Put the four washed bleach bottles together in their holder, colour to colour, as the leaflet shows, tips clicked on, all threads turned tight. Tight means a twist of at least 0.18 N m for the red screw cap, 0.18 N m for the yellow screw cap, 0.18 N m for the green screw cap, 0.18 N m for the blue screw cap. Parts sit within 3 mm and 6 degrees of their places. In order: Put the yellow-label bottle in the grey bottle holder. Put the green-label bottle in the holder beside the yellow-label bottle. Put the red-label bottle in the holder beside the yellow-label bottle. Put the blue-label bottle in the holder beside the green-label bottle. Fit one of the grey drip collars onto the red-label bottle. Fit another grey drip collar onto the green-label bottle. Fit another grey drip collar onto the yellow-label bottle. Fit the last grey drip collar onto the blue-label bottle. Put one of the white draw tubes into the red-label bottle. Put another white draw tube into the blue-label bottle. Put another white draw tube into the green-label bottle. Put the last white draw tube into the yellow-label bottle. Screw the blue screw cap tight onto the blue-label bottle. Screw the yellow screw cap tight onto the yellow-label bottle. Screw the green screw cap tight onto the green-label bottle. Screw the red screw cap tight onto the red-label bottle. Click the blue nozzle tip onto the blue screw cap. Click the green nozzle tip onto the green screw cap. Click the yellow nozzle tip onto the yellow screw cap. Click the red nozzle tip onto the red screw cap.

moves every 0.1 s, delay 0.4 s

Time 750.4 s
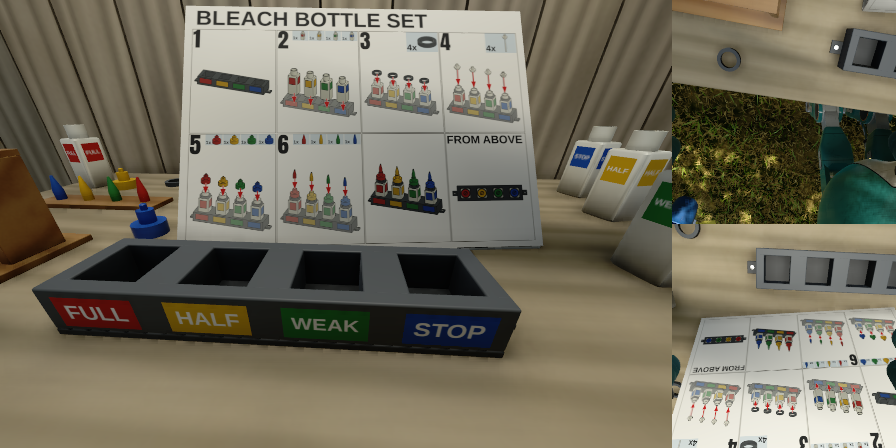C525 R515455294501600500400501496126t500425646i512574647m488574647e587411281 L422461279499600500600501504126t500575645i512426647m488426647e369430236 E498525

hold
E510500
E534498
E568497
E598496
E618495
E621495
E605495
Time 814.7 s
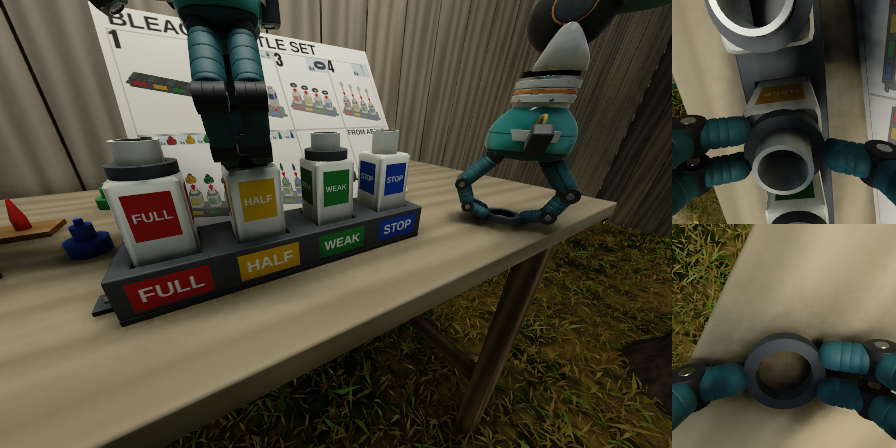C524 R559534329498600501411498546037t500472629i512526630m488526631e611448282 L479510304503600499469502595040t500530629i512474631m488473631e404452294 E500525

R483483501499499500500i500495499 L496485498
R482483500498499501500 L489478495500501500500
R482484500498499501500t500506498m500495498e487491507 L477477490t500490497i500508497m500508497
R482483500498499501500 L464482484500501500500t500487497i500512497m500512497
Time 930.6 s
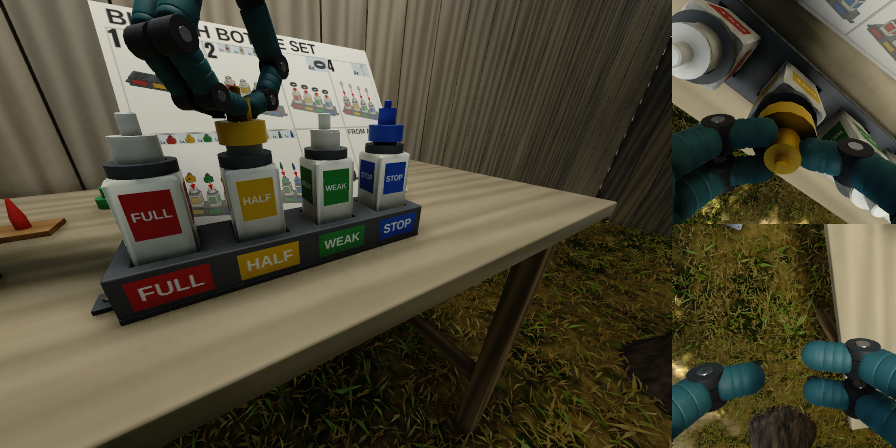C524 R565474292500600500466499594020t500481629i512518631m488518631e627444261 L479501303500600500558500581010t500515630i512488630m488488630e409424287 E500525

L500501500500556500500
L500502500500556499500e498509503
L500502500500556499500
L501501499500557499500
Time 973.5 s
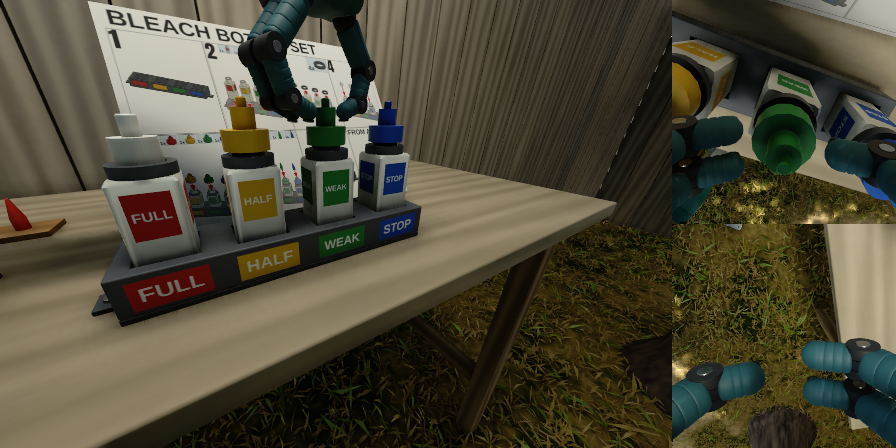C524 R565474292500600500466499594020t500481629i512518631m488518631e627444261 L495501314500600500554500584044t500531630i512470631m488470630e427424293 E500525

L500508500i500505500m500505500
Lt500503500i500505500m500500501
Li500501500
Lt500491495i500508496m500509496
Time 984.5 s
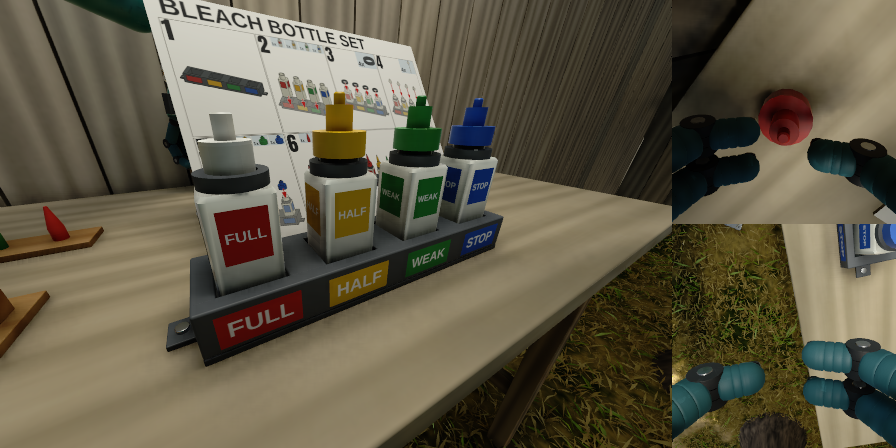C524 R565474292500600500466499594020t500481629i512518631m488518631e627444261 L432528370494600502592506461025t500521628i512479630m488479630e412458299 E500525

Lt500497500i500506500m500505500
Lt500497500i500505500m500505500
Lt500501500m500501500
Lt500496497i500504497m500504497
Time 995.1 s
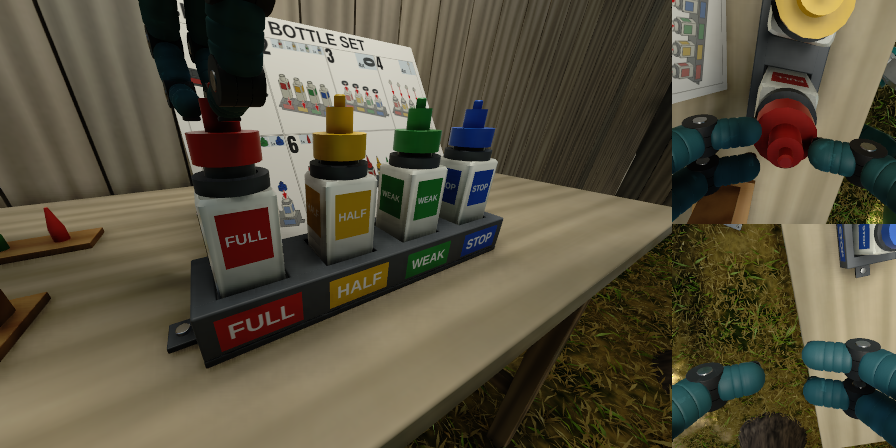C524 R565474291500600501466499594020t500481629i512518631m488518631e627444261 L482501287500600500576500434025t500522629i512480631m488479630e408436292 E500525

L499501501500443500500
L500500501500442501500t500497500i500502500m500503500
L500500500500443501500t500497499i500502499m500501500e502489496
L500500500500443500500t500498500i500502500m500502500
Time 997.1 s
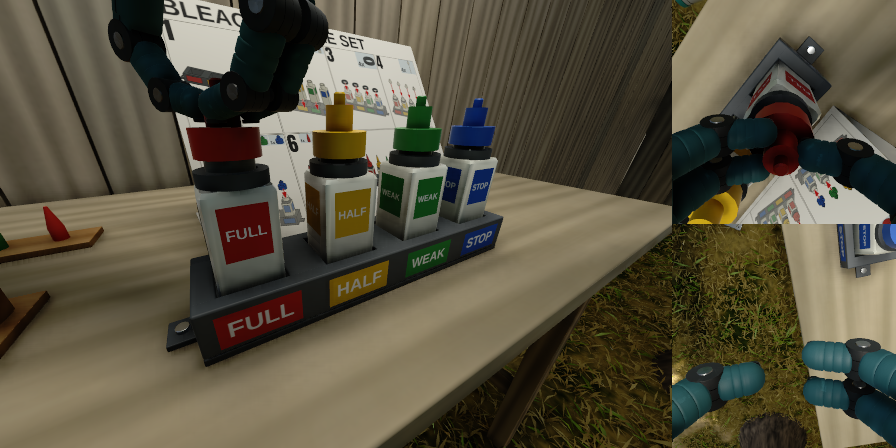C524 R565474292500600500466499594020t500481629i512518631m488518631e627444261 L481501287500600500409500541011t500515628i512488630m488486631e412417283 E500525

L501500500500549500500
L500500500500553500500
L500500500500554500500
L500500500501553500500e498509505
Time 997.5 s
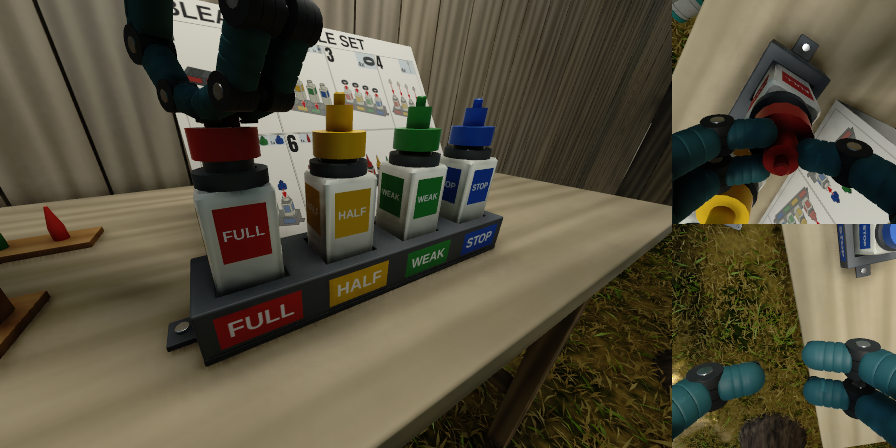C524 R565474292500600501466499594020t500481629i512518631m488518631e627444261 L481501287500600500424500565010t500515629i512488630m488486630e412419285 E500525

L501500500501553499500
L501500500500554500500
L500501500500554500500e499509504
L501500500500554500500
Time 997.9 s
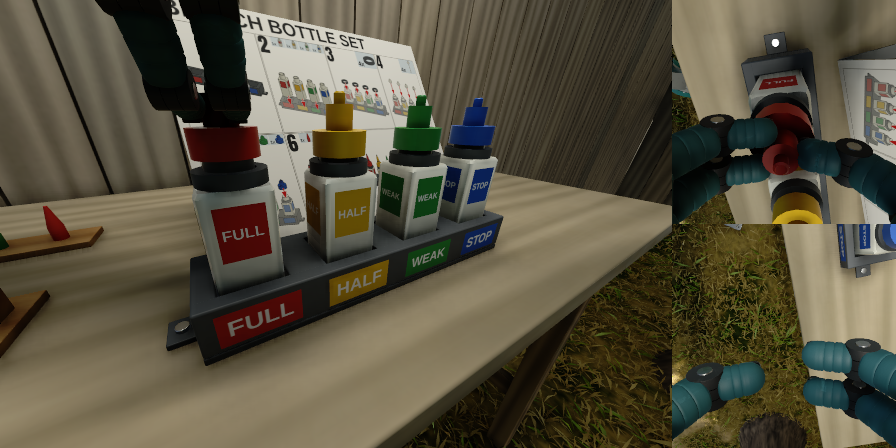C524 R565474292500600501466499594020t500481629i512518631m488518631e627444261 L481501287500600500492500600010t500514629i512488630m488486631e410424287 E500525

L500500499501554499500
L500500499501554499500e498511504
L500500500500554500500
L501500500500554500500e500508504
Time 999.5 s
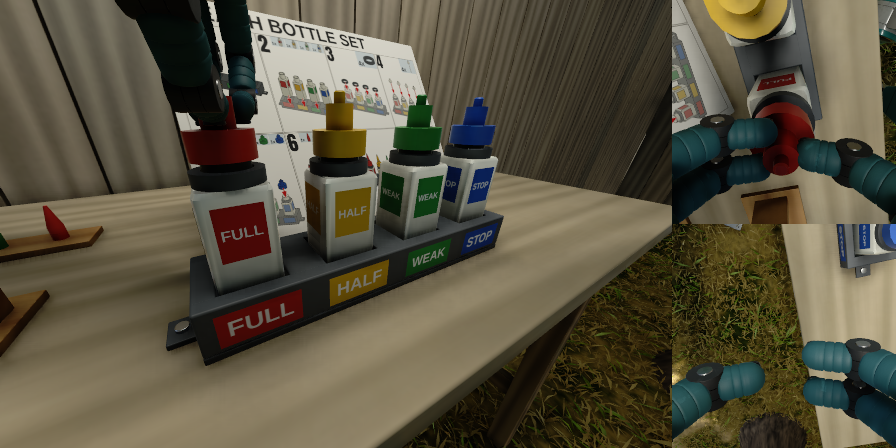C524 R565473292500600500466500594020t500481629i512518631m488518631e627444261 L481501287500600500492500400010t500515629i512488630m488486631e408440294 E500525

L499501500500552500500t500495498i500505498m500507496
L500500500500545500500t500498499i500502499m500503499
L500500500500535500500t500501500i500499500m500499500
L500500500499519500500t500502500i500497500m500498500
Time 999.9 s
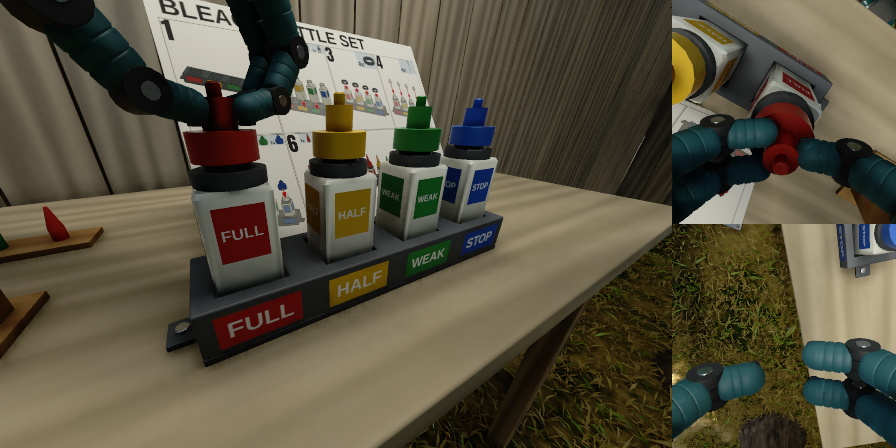C524 R565474292500600501466499594020t500481629i512518631m488518631e627444261 L482502287500600501429501429010t500515629i512488630m488486631e408445295 E500525

L500500500499507500500t500503500i500496500m500496500
L500500500500501500500t500504500i500495500m500495500
Lt500505500i500494500m500495500
hold
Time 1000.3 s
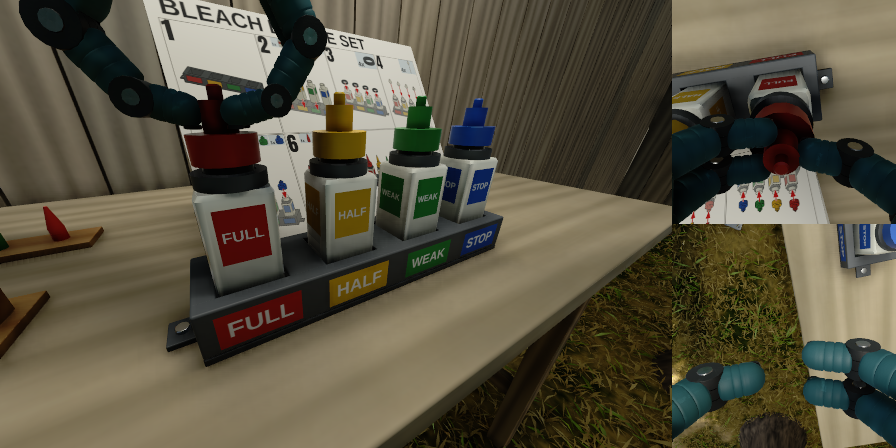C524 R565474292500600500466499594020t500481629i512518631m488518631e627444261 L481502287500600500402500481012t500516629i512488630m488485631e408448296 E500525

Lt500502500
L500500500500498500500t500503500i500497500m500498500
L500499500500486500500t500510501i500490500m500491499
L501499499500472500500m500491500e501491498
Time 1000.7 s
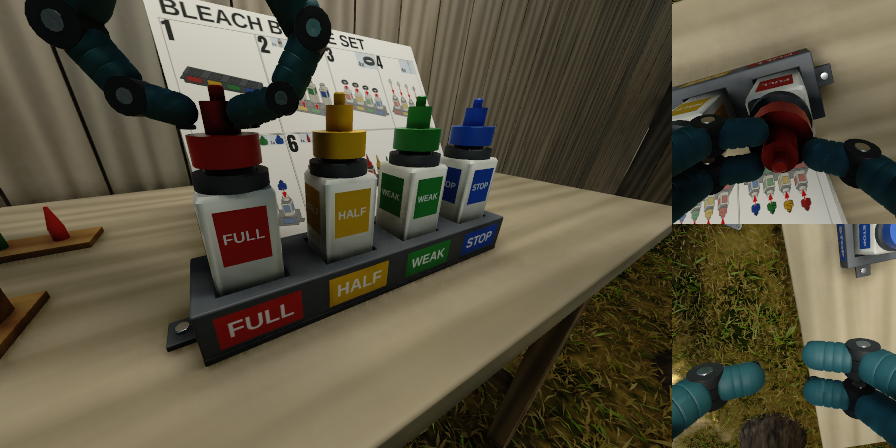C524 R565474292500600501466499594020t500481629i512518631m488518631e627444261 L481502287500600500401500483022t500520629i512482630m488480631e408448296 E500525

L501499499500458501500
L501499500500449501500t500502499
L501500501499445500500e500491498
L500500501500443500500
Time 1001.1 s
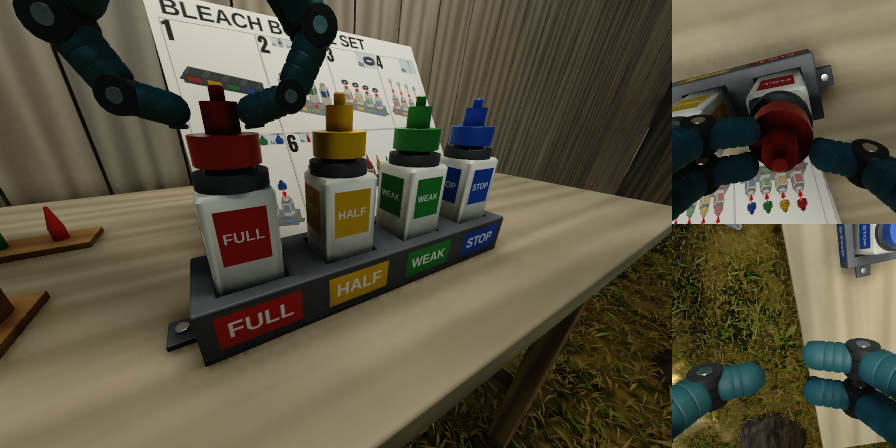C524 R565474292500600500466499594020t500481629i512518631m488518631e627444261 L481502287500600500407500463038t500529630i512473630m488473630e408447295 E500525

L500500501500443501500e500489497
L500500501500443501500
L500499501500444500500e499490496
L500499501500444500500
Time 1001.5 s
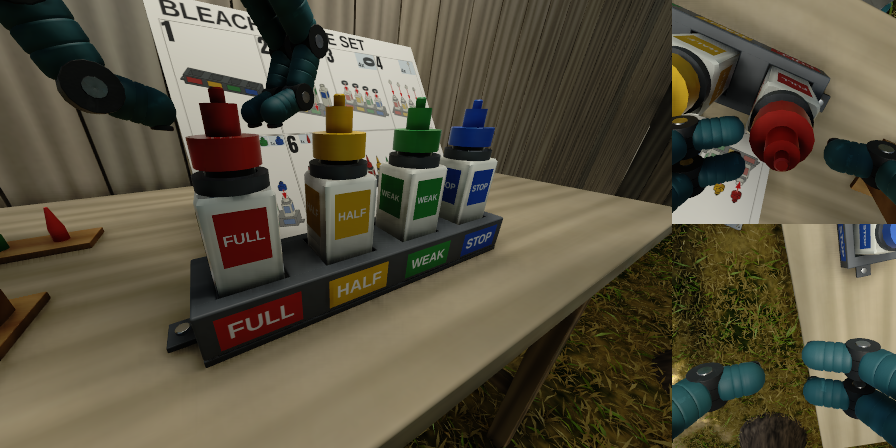C524 R565474291500600500466499594020t500481629i512518631m488518631e627444261 L482502287500600500452500412043t500531629i512471630m488470631e408443294 E500525

L499500500500443500500e500490496
L499500501500443500500
L499500501500444500500e500488495
L499500500499444501500
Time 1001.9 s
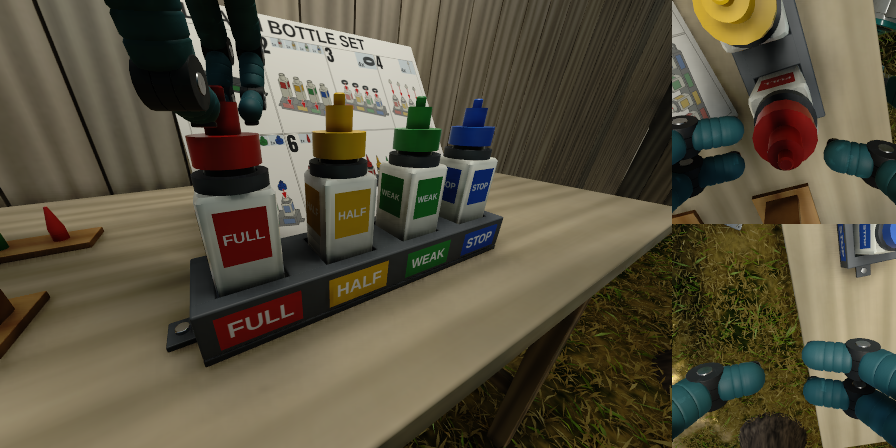C524 R565474292500600500466500594020t500481629i512518631m488518631e627444261 L482501287500600500533500406043t500531629i512470630m488470631e408438293 E500525

L500500500500444501500
L500500500500443500500e501490496
L499500500500443500500
L499500500500444500500e501489495
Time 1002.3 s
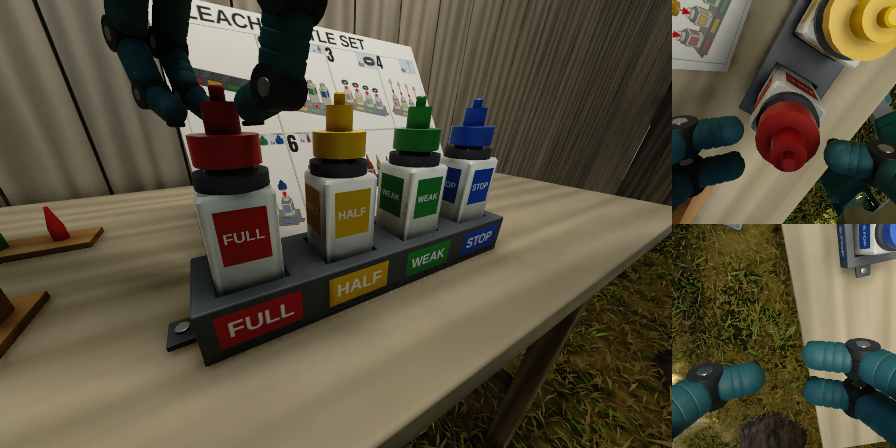C524 R565474292500600500466500594020t500481629i512518631m488518631e627444261 L481501287500600500593500462043t500531629i512470630m488470631e408434291 E500525

L499500500500444500500
L499500500500445501500
L500503499499453500500e503490496
L500506499500464500500t500494501i500504500m500504500
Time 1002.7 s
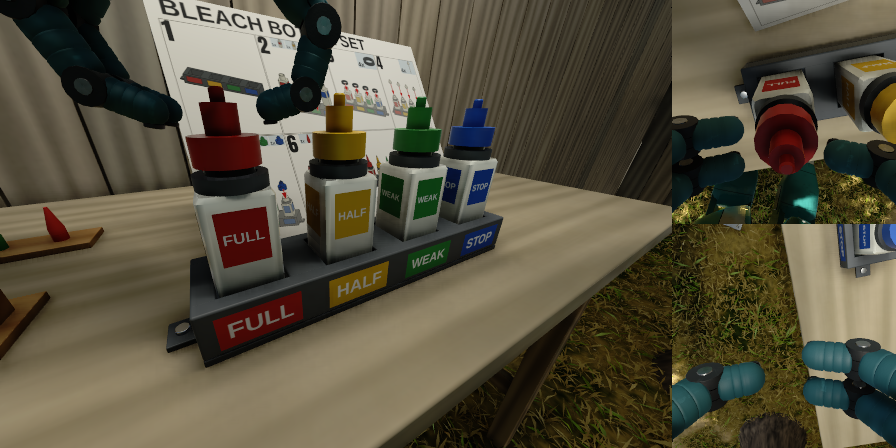C524 R565474292500600500466500594020t500481629i512518631m488518631e627444261 L481502287500600500585500553043t500531629i512470630m488470631e409430290 E500525

L500509500i500505500m500505500
L500511500500499500500t500494500i500505500m500505500
L500507500i500505500m500505500
Lt500503500i500505500m500500499
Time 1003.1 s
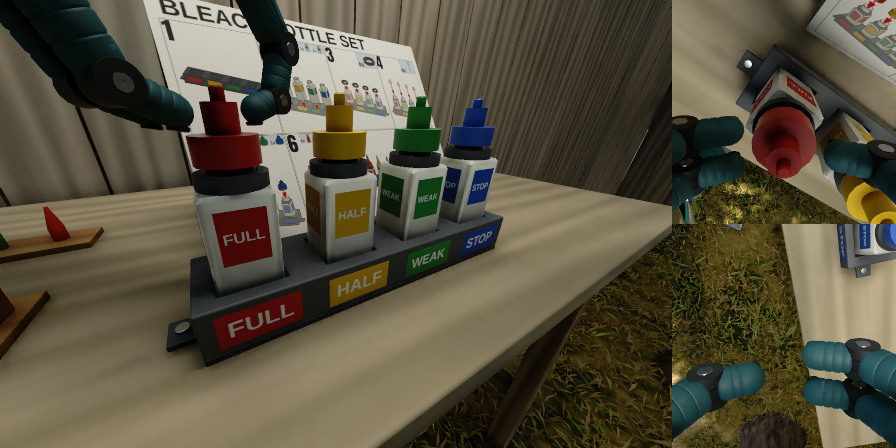C524 R565474292500600501466499594020t500481629i512518631m488518631e627444261 L481503287500600500531500595042t500530629i512471630m488471631e409426288 E500525

Lt500498498i500503499m500504498
Lt500486493i500511495m500513494
L500501500t500476486i500518490m500520490
L500501500500502500500t500480489i500515492m500517492
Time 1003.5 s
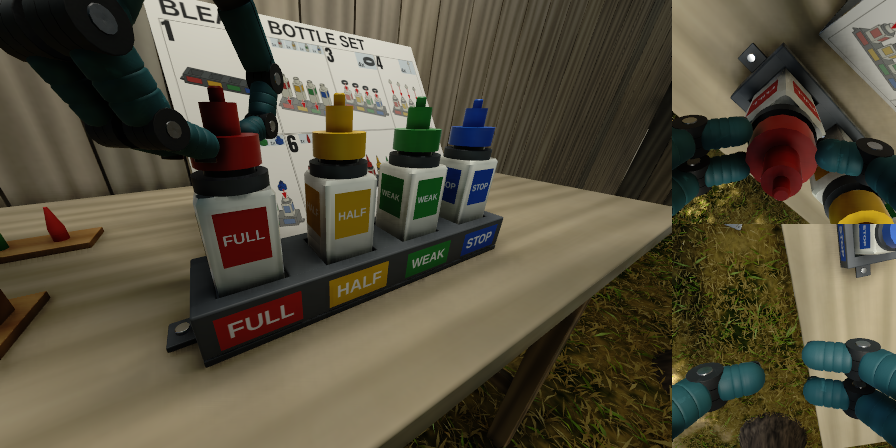C524 R565474292500600500466499594020t500481629i512518631m488518631e627444261 L481506287500600500530500595033t500525630i512476630m488474631e410427289 E500525

L500501500500513500500t500478488i500517492m500519492
L500501500500525500500t500476486i500520490m500522490
L500501500499537500500t500474484i500522489m500524489
L500501500499545500500t500473483i500522488e499508503
L500502500500549500500t500475484i500520488m500522489
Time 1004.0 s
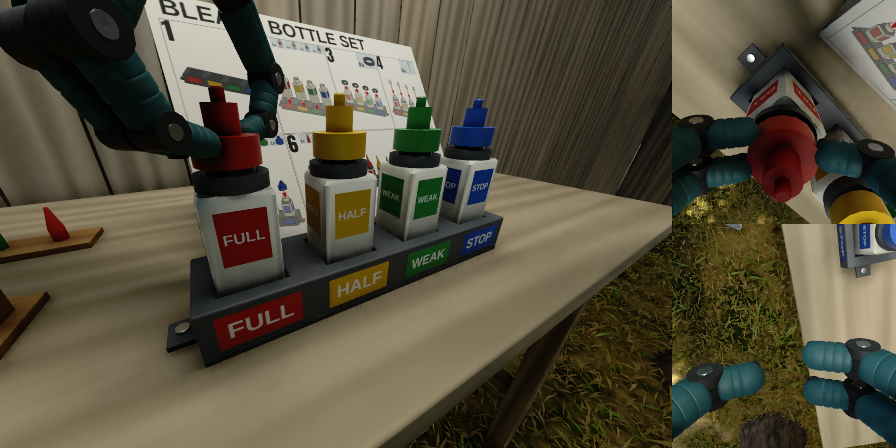C524 R565474292500600500466499594020t500481629i512518631m488518631e627444261 L481506287500600501533499594031t500525629i512478630m488476630e410428289 E500525

L500502499500550500500t500476486i500519490m500521490
L500502499500550500500t500478487i500517491m500519491e500509504
L500502500500550501500t500479488i500516491m500518492
L500502499500550501500t500480489i500515492m500517493
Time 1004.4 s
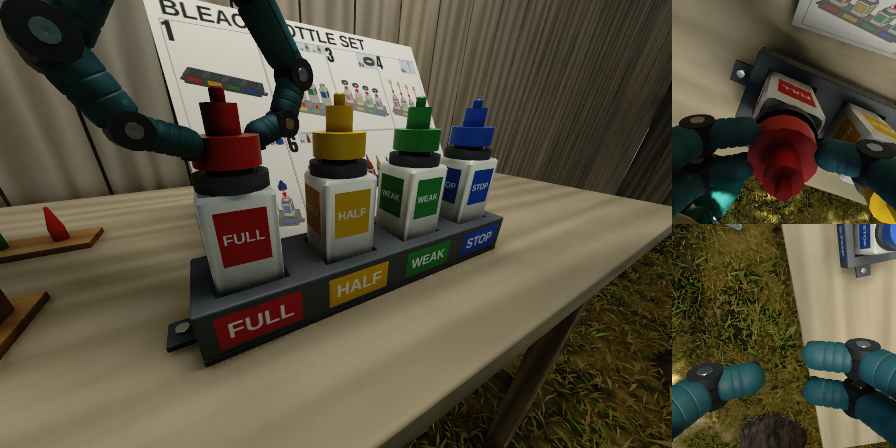C524 R565474292500600500466500594020t500481629i512518631m488518631e627444261 L481505287501600500579499562031t500525629i512479631m488476630e409431290 E500525

L499502499500550500500t500481490m500516493e500509503
L499502499500551500500t500482490i500514493
L499502499500549500500
L500502499500542500500e500505502
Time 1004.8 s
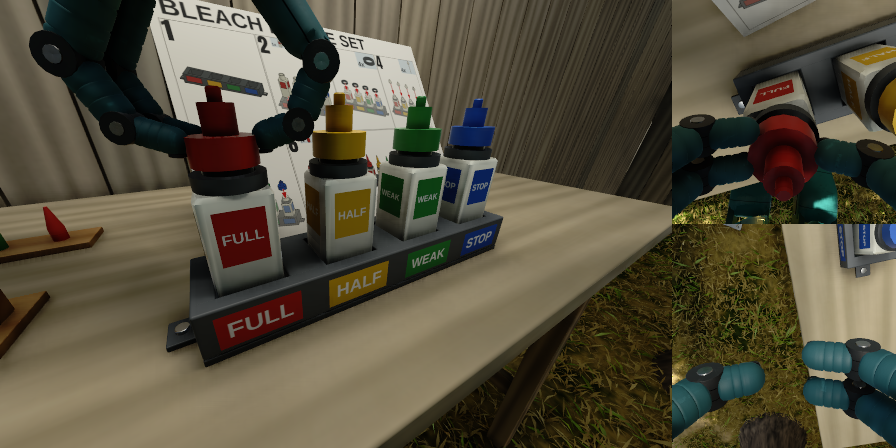C524 R565474292500600501466499594020t500481629i512518631m488518631e627444261 L482506288500600500600500493031t500525629i512479631m488476630e409435292 E500525

L500502499500532500500
L499502500500519501500
L499502500
hold
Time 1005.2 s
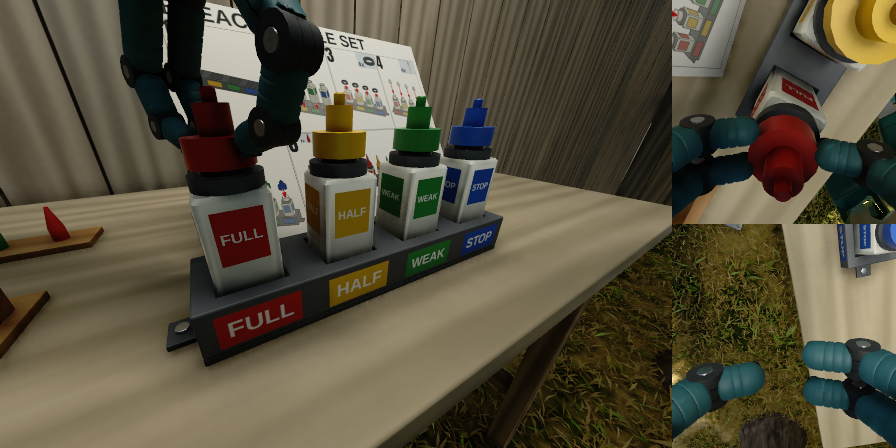C524 R565474292500600501466499594020t500481629i512518631m488518631e627444261 L482505287501600500571500429031t500525629i512479630m488476631e408438293 E500525

hold
L499502500500509500500
L499502500500519500500
L499502499500528500500
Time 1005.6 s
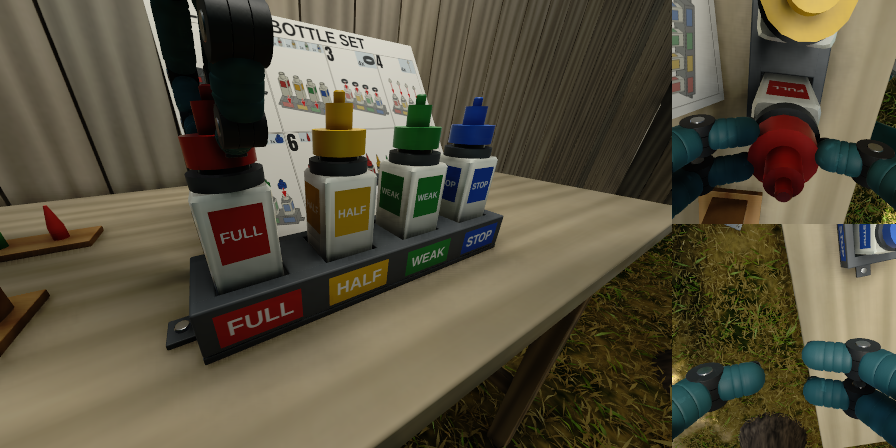C524 R565473292500600501466499594020t500481629i512518631m488518631e627444261 L482505287500600500553500415031t500525629i512479630m488476630e409438293 E500525

L499502499500534500500e500506502
L499502499500537500500
L499502500500537500500
L499502500500531500500e499505501
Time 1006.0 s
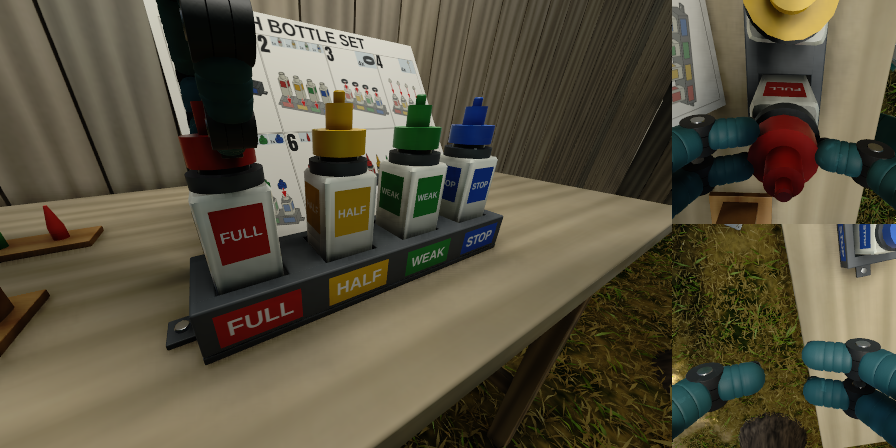C524 R565473292500600501466499594020t500481629i512518631m488518631e627444261 L482505287500600500531500405031t500525629i512479630m488476630e409439294 E500525

L498502500500525500500
L498502500500515500500
hold
hold
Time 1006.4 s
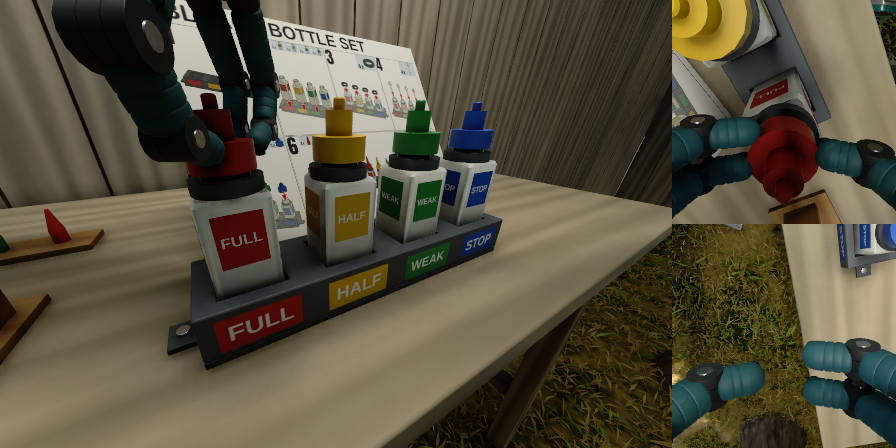C524 R565474292500600500466500594020t500481629i512518631m488518631e627444261 L482506287500600500482500402031t500525629i512479630m488476631e409442294 E500525

L498502500500511500500
L498502500500521500500
L498502500500525500500
L498502501500523500500e499503501
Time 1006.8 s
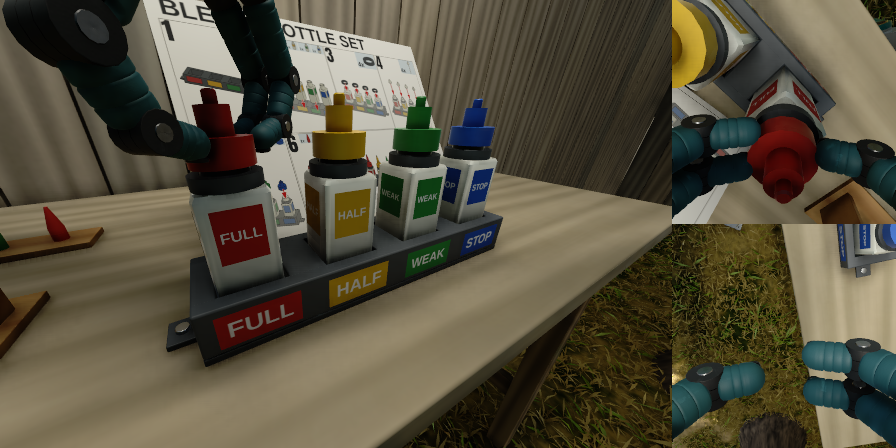C524 R565474292500600501466499594020t500481629i512518631m488518631e627444261 L482506287500600500470500405031t500525629i512479630m488476631e408442295 E500525

L497502502500516500500i500509495
L498502502t500484492i500505498
L498502503501502500500t500485493i500502499
Lt500486494i500501500m500517493
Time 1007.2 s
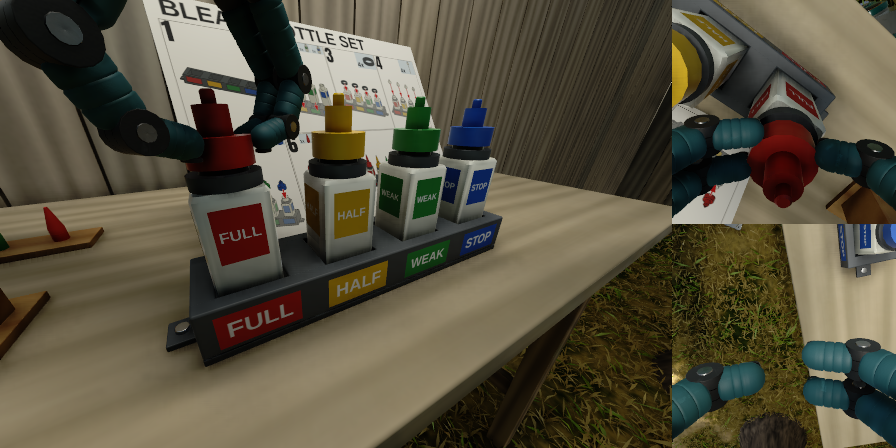C524 R565474292500600501466499594020t500481629i512518631m488518631e627444261 L482506286500600500446500416028t500525629i512483628m488475631e408444295 E500525

Lt500489496m500513495
Lt500496499m500505499
Lt500501500i500499500m500499500
L498502503501499500500t500502500i500498500m500498500
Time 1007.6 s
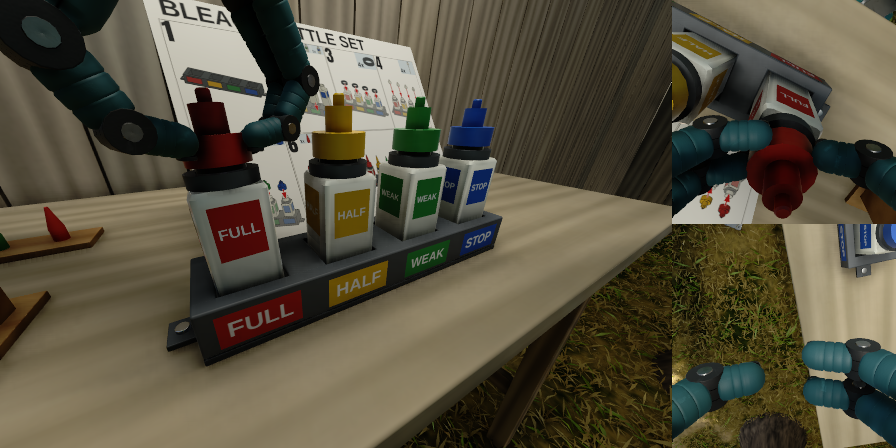C524 R565474292500600501466499594020t500481629i512518631m488518631e627444261 L482506286500600499439499421027t500524628i512486627m488475632e408444295 E500525

L498501502t500504500i500496500m500497500
L499497502500500500500t500504500i500495501m500496500
L499493501500502500500t500507500i500486502m500496499
L500490501t500506501i500485503m500498499
L500491500t500502501i500490502
L500494500t500499501i500497501
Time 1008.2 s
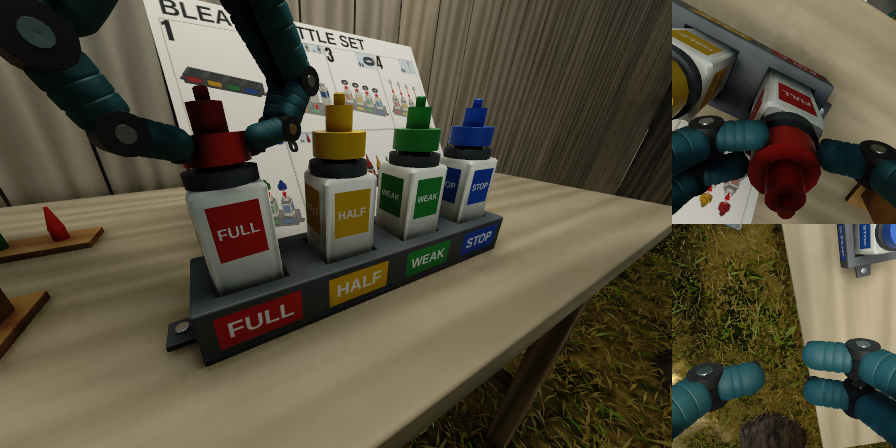C524 R565474292500600500466499594020t500481629i512518631m488518631e627444261 L482505287500600500439500421036t500529628i512481628m488471632e409444295 E500525

L500498500
hold
hold
hold
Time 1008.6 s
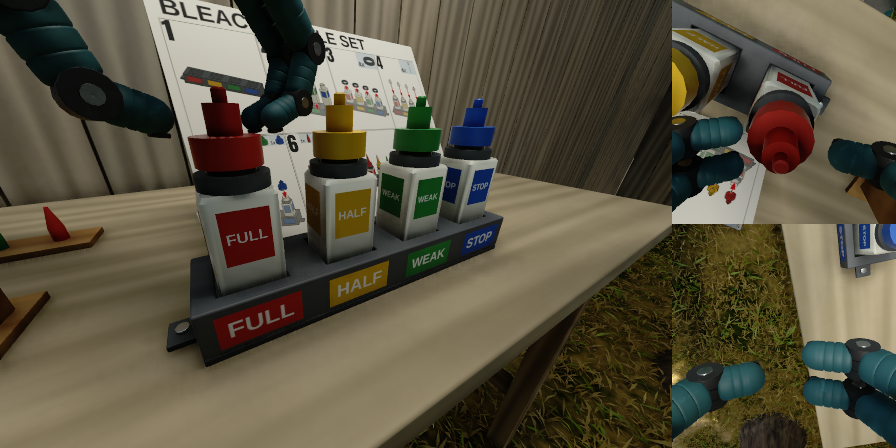C524 R565474292500600501466499594020t500481629i512518631m488518631e627444261 L482502287500600500438500421045t500532629i512470630m488470631e408442294 E500525

L501499499500493500500
L503498499500486500500
L502499499500480500500e503494499
L501500500500476500500
L500500501500474500500
L500500501500474500500
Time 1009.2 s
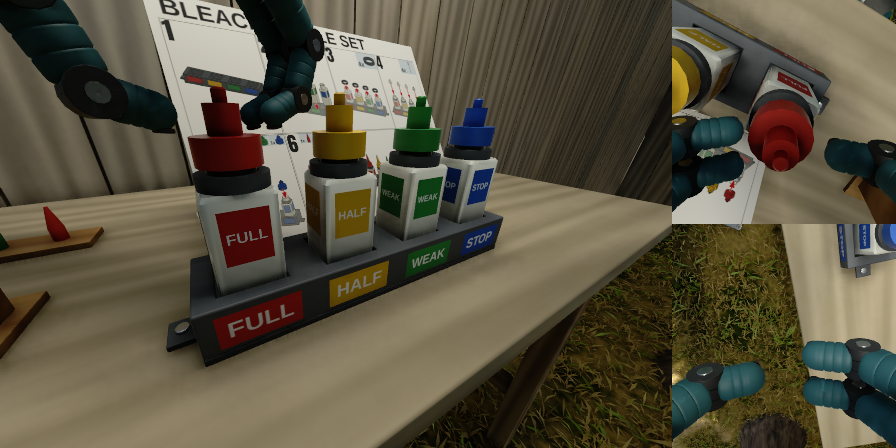C524 R565474292500600500466499594020t500481629i512518631m488518631e627444261 L482502286500600500444500417044t500531630i512470630m488470631e409442294 E500525

L500500501500474500500e500492497
L500501500500475500500
L500503500500478500500
L500505500500484500500t500495500i500504501m500504500
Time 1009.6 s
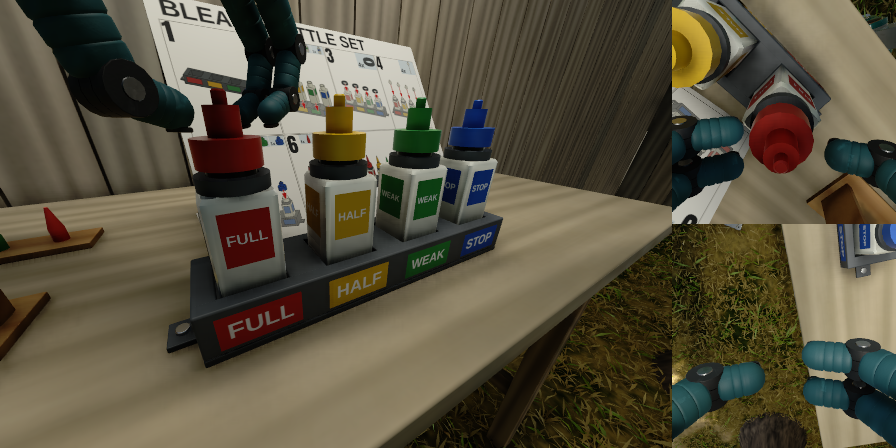C524 R565474292500600500466499594020t500481629i512518631m488518631e627444261 L482502287500600500476500403044t500531630i512470630m488470631e409440294 E500525

L500509500500494500500t500494500m500505500
L500511500500503500500i500505500m500505500
L500508500t500497500i500505500m500505500
L500503500500502500500t500503500i500505500m500501500
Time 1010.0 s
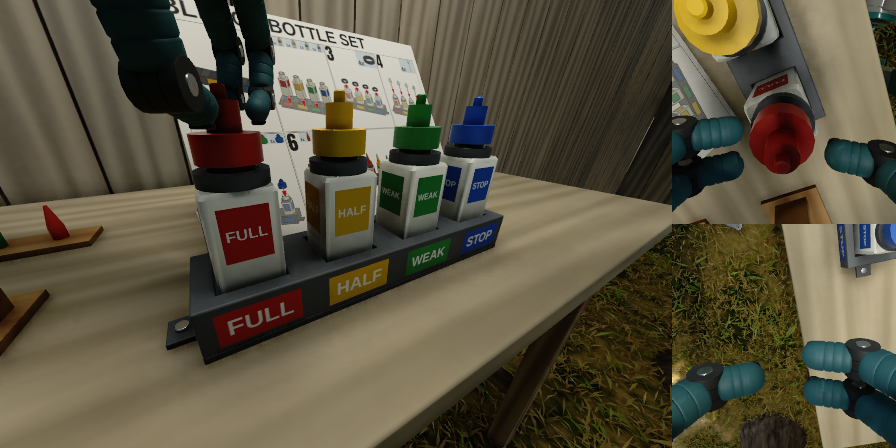C524 R565473292500600501466499594020t500481629i512518631m488518631e627444261 L483502287500600500511500401044t500531630i512470630m488470631e409438293 E500525

Lt500498498i500504498m500504498
Lt500485492i500512494m500513494
Lt500479489i500515492m500517492
Lm500515493
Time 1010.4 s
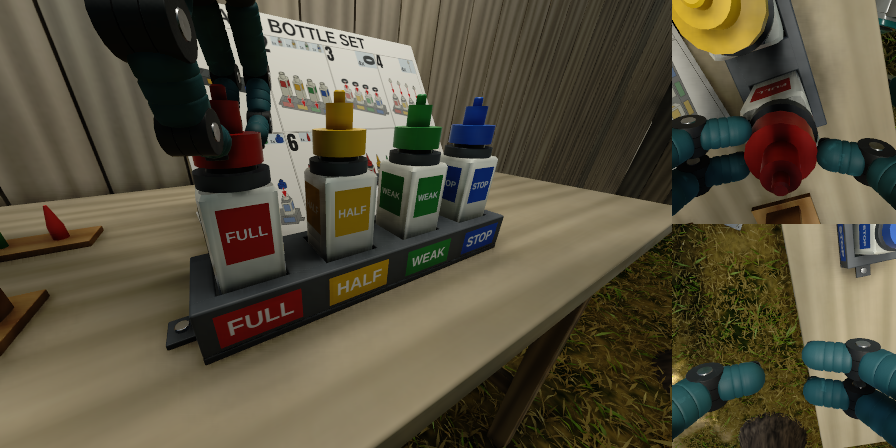C524 R565473292500600501466499594020t500481629i512518631m488518631e627444261 L483505287500600500510500401034t500527630i512476631m488475631e409439294 E500525

Lt500480490i500517492m500517492
Lt500479490m500518492
Lt500479489i500518492m500519492
Li500519491m500519491
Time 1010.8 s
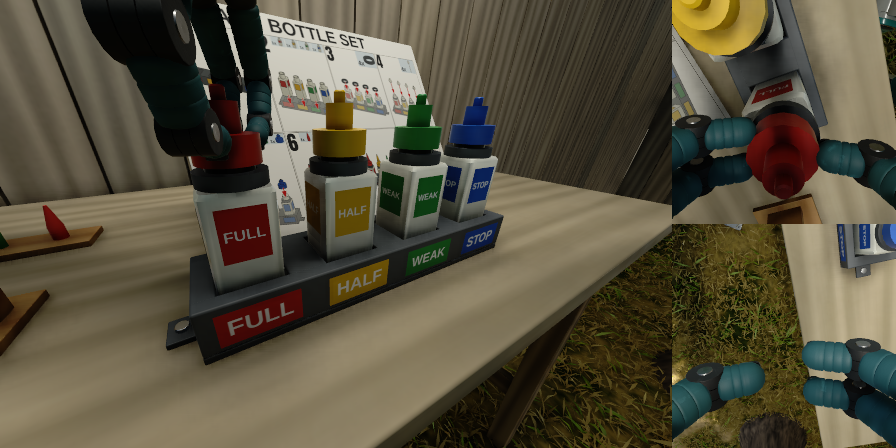C524 R565473292500600500466499594020t500481629i512518631m488518631e627444261 L483506287500600500510500401032t500525628i512477630m488476630e409440294 E500525

L500500500500501500500t500478488i500520490m500520490
L500500500500508500500
L500500500500516500500m500521490
L501501499499520500500t500476486i500521489m500522489
L501501499499520500500t500474484i500523487m500522488
L502501499500513500500t500475485m500521489
L502501499500506500500t500476485i500522488m500520489
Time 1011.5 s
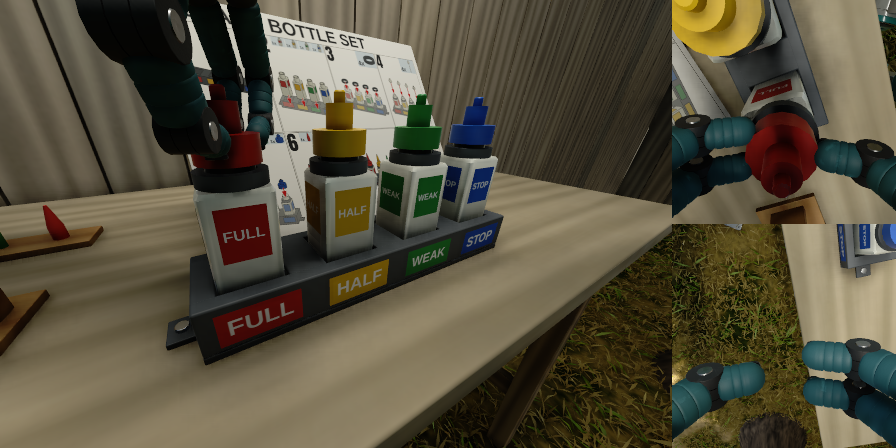C524 R565473292500600500466499594020t500481629i512518631m488518631e627444261 L482506287500600501502501400032t500525629i512476631m488476630e409440294 E500525

Lt500477486i500521489m500520489
Li500519490m500520489
Lt500478488m500519490
Lt500479488i500518491
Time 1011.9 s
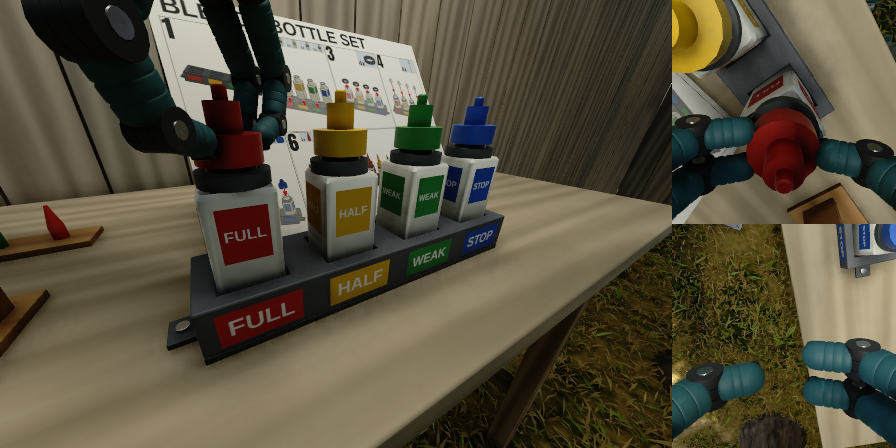C524 R565473292500600500466499594020t500481629i512518631m488518631e627444261 L482505287500600501482501402031t500525629i512477630m488477631e409441295 E500525

hold
hold
Lm500518490
hold
